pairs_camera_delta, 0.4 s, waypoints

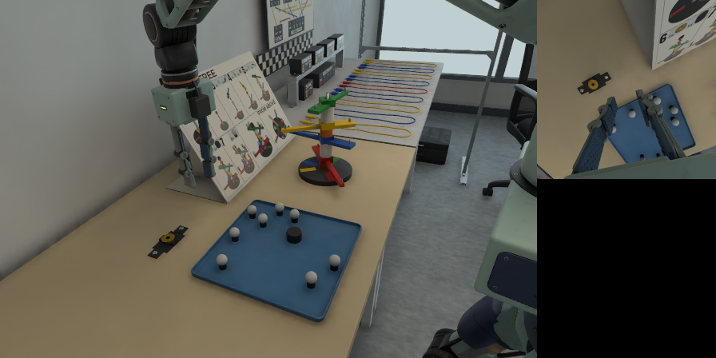R -142 -15 730, 7 85 52, 63 -44 64, 40. Base. Camera 491, -5 -86 -51

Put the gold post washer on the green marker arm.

position x=-68 y=+91 z=-4 rotation rx=-0.8 ry=-10.0 rz=-5.4 | base forward=+0 left=+0 turn_left=+0.0
